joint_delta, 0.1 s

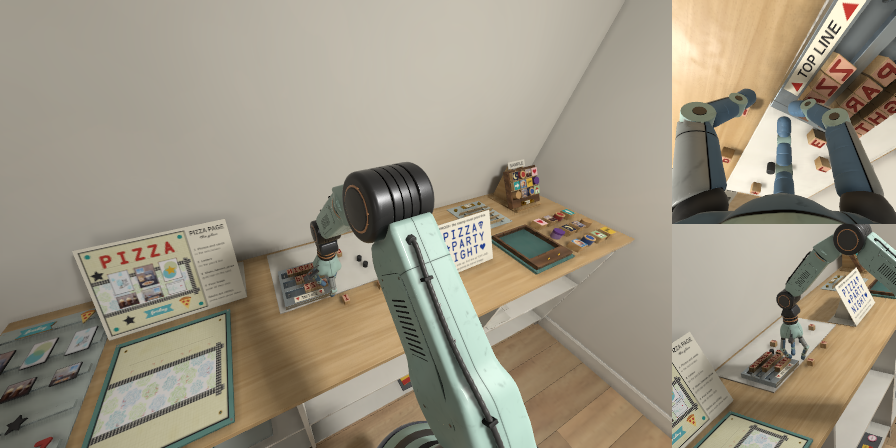R joints -2 39 96 -1 40 4, 526 14 68, 0 -1 -100, 100 -2 0, 31, tips 0 -44 147, 13 7 146, -11 7 147. Torso joints 311. Base. Camera 49 177 736, 73 -30 -62, -38 -93 0

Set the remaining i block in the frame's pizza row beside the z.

R538485551515463451499t500499500i500500500m500500500 B500500500
